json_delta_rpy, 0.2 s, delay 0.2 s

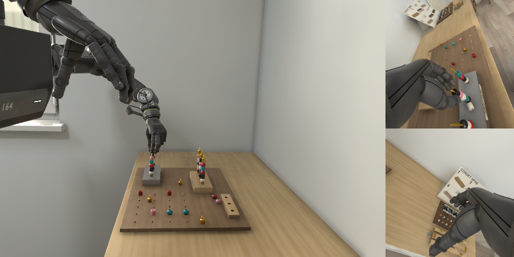R 434 -307 378, 0 0 -100, 100 0 0, 81, tips 13 -10 103, 18 89 104, 3 90 105, -11 90 102, -24 88 86. L 375 336 120, -5 -3 -100, -58 82 0, 18, tips 13 -24 105, 20 -55 105, 5 -55 105, -8 -34 55, -17 -33 50. Base. Camera 608 -711 416, -8 98 -20, 100 9 3

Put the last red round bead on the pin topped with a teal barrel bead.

{"left": {"position": {"x": 0.0, "y": -0.2, "z": 0.5}, "grip": 0.23}}
